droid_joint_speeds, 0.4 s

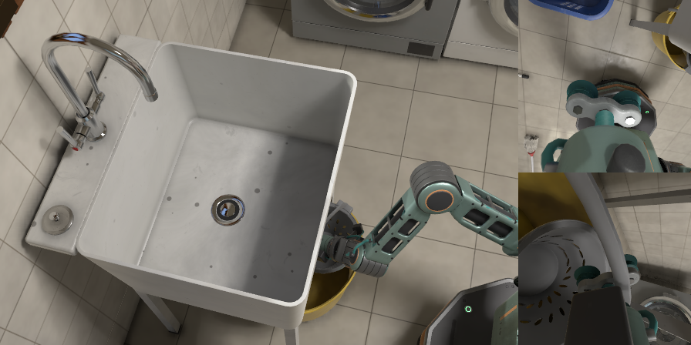R joints 127 5 31 107 52 28 -65, 652 -208 391, 77 -29 -57, 55 -18 82, 40. L joints 156 6 5 59 -48 -100 50, 544 226 763, 0 0 -100, 0 -100 0, 40. Torso joints 67. Camera 507 353 1989, 19 -41 -89, -96 -26 -8

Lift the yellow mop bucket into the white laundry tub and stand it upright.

[0.09, -0.04, 0.04, 0.27, 0.14, 0.05, 0.26, 0.00, 0.00, 0.00, 0.00, 0.00, 0.00, 0.00, 0.00, 0.00, 0.000]
